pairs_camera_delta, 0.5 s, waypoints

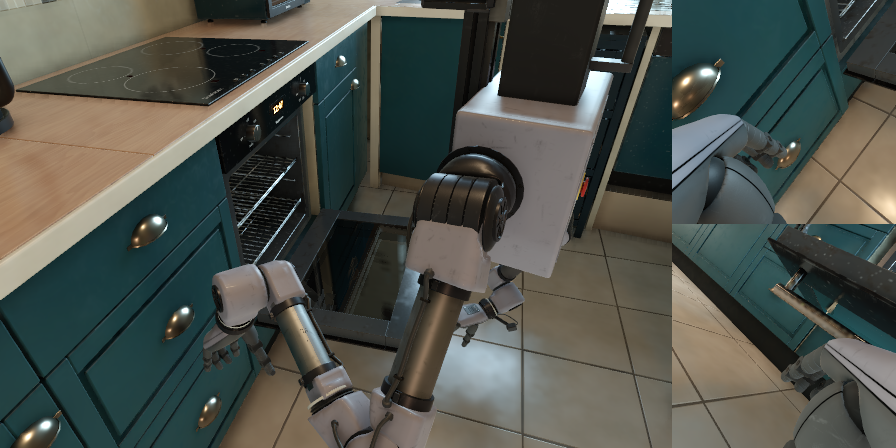R 352 361 1366, -44 80 40, -87 -26 -43, 96, tips 15 -13 123, 26 106 124, 5 106 126, -16 106 122, -40 102 103. L -166 265 852, 30 87 40, 76 4 -65, 96, tips 15 12 123, 26 -105 124, 5 -106 125, -16 -106 122, -40 -102 103. Base. Camera 1219, -4 -83 -56

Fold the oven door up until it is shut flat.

R: position x=-66 y=-11 z=+18 rotation rx=+0.0 ry=+0.4 rz=-0.5 thumb thumb_x=+0 thumb_y=+0 thumb_z=+0 index index_x=+0 index_y=+0 index_z=+0 middle middle_x=+0 middle_y=+0 middle_z=+0 ring ring_x=+0 ring_y=+0 ring_z=+0 little little_x=+0 little_y=+0 little_z=+0 | L: position x=+1 y=+0 z=+0 rotation rx=+0.1 ry=+0.0 rz=-0.1 | base forward=+0 left=+0 turn_left=+0.0
